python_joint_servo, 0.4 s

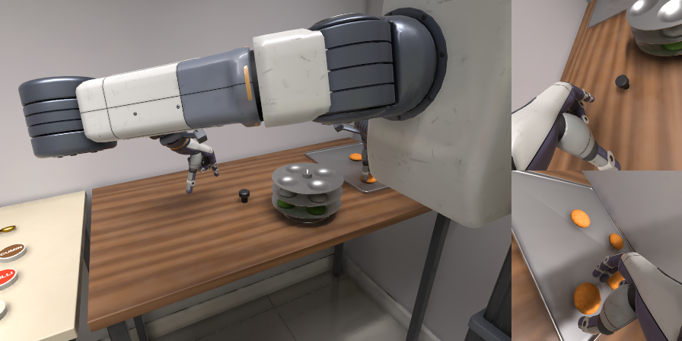R joints 88 41 -126 113 -132 86 -34, 475 -268 40, -1 0 -100, 49 -87 0, 66, tips 15 6 125, 24 87 125, 6 87 125, -10 40 66, -21 39 59. L joints 74 60 -92 91 104 -42 -37, 563 268 103, 0 0 -100, -54 84 0, 71, tips 15 12 123, 15 -104 124, 6 -44 75, -10 -41 66, -21 -40 59. Torso joints 738. Base. Camera -208 463 484, 83 -38 -42, -43 -90 -3
right.servo_j([1.540, 0.720, -2.207, 1.966, -2.296, 1.498, -0.597])
right.gripper.move(0.066)
right.move_thumb(0.015, 0.006, 0.125)
right.move_index(0.024, 0.087, 0.125)
right.move_middle(0.006, 0.087, 0.125)
right.move_ring(-0.010, 0.040, 0.066)
right.move_little(-0.021, 0.039, 0.059)
left.servo_j([1.295, 1.054, -1.607, 1.594, 1.814, -0.738, -0.653])
left.gripper.move(0.071)
left.move_thumb(0.015, 0.012, 0.123)
left.move_index(0.015, -0.104, 0.124)
left.move_middle(0.006, -0.044, 0.075)
left.move_ring(-0.010, -0.041, 0.066)
left.move_little(-0.021, -0.040, 0.059)
torso.move(0.738)
base.move(0.000, 0.000, 0.000)

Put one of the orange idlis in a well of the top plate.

right.servo_j([1.507, 0.705, -2.214, 1.937, -2.319, 1.479, -0.583])
right.move_thumb(0.015, 0.007, 0.125)
right.move_ring(-0.010, 0.040, 0.065)
left.servo_j([1.294, 1.055, -1.607, 1.594, 1.814, -0.738, -0.654])
left.move_index(0.015, -0.106, 0.124)
left.move_ring(-0.010, -0.041, 0.065)
left.move_little(-0.022, -0.040, 0.059)
